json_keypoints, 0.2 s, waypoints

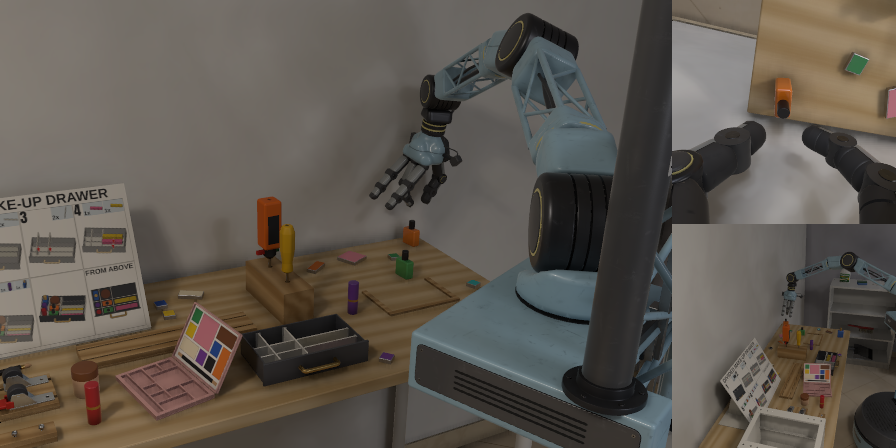R 730 -646 133, 15 0 -99, 23 97 4, 31, tips 0 -28 176, 30 125 157, 0 26 178, -30 125 157. Base. Camera -289 972 782, 58 -73 -36, -78 -63 3
{"arm": {"points": [711.7, -646.4, 251.9, 724.2, -670.8, 132.3, 735.8, -621.0, 134.3], "thumb": [0.0, -28.2, 175.9], "index": [30.3, 124.8, 156.9], "middle": [0.0, 26.3, 177.8], "ring": [-30.3, 124.7, 156.7]}, "base": [0.0, 0.0, 0.000]}

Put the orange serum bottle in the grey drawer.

{"arm": {"points": [712.3, -648.3, 235.6, 725.3, -673.7, 116.2, 737.4, -623.7, 118.0], "thumb": [0.0, -28.3, 175.9], "index": [30.3, 124.8, 157.0], "middle": [0.0, 26.6, 177.6], "ring": [-30.3, 124.1, 156.8]}, "base": [-0.1, 0.0, 0.000]}
